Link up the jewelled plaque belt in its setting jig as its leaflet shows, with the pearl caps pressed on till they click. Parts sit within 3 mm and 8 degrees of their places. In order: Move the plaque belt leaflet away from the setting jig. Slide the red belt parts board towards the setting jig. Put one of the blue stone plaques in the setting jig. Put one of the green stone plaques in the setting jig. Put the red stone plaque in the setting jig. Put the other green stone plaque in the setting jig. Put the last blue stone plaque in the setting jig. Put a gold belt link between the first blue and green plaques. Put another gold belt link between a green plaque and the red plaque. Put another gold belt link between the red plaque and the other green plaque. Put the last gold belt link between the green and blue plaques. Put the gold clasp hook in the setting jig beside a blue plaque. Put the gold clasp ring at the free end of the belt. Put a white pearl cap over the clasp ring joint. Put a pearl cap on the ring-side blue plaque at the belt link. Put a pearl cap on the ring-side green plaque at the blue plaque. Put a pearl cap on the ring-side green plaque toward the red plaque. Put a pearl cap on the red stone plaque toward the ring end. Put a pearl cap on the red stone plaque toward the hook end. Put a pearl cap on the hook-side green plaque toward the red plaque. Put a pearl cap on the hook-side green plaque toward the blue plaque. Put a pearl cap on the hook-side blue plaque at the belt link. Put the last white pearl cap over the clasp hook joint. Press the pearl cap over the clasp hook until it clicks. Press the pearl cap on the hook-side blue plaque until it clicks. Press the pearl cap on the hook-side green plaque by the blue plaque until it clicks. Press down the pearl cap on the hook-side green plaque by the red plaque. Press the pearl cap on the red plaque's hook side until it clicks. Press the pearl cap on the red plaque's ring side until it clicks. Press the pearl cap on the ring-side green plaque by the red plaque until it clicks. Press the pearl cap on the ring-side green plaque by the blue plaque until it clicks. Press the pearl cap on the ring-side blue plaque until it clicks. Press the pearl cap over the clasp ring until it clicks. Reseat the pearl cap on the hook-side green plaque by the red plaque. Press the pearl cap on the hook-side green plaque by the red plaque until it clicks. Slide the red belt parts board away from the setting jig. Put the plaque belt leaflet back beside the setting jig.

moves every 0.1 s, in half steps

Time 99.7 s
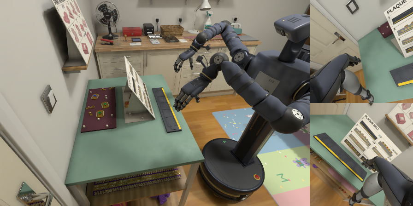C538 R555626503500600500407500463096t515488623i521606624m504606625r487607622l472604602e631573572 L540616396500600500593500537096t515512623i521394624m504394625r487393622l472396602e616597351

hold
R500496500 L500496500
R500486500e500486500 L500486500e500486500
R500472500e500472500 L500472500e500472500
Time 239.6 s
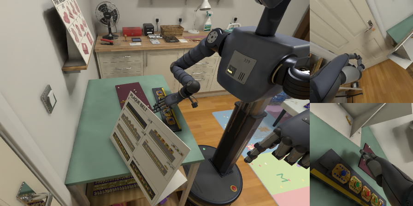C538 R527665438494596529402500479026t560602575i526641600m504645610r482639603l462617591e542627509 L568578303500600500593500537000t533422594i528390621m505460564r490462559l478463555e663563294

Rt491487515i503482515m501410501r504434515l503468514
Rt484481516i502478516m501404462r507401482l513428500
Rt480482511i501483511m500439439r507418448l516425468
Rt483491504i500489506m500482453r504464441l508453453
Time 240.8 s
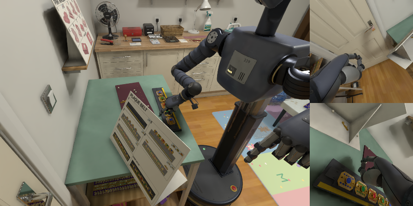C538 R527665430492598517401494490000t533578594i529610621m505541564r491537559l478537554e544632503 L568578303500600500593500537000t533422594i528390621m505460564r490462559l478463555e663563294

R501504440474522510500
R501504442473522508500e515526456
R501504442473522508500e515522456
R500502443474520510500
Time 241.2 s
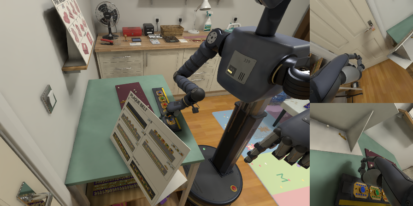C538 R527666417487599499401487509000t533578594i529610621m505541564r491537559l478537554e548638493 L568578303500600500593500537000t533422594i528390622m505460564r490462559l478463555e663563294

R501504442474520510500
R501504440472522510500
R503504440471522508500
R500504443473522508500e522516452
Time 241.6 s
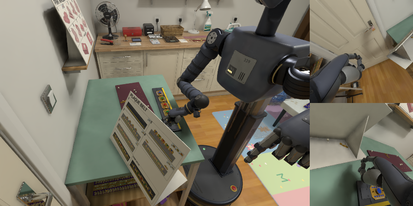C538 R527666403479596482405484527000t533578594i529610621m505541564r491537559l478537554e553642484 L568578303500600500593500537000t533422594i528390622m505460564r490462559l478463555e663563294

R496506446474522510500e519514455
R482508445479516509500e510508455
R469510443486510503500e502502452
R451510445492506502500e488494454
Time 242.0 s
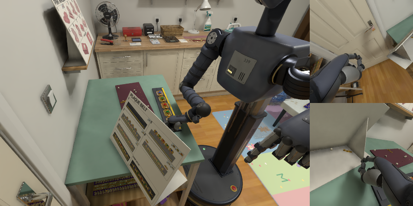C538 R523668391472591471410485541000t533578594i529610621m505541564r491537559l478537554e556644473 L569578303500600500593500537000t533422594i528390621m505460564r490462559l478463555e663563294

R438514450e480488457
R440512460e478488466
R454508469e484488473
R473504481
